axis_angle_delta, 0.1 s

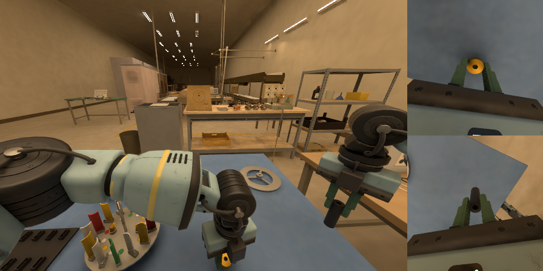R 462 -340 155, 0 1 -100, -83 -56 -1, 21. L 433 -69 27, 1 0 -100, 24 -97 0, 31. Base. Camera 229 -4 432, 93 -4 -35, -5 -100 0

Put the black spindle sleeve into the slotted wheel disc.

right position: -0.1 1.5 0.4; gripper: 0.0
left position: 0.0 0.7 3.9; rotation: 0.71 0.50 0.50 0.1; gripper: 0.0
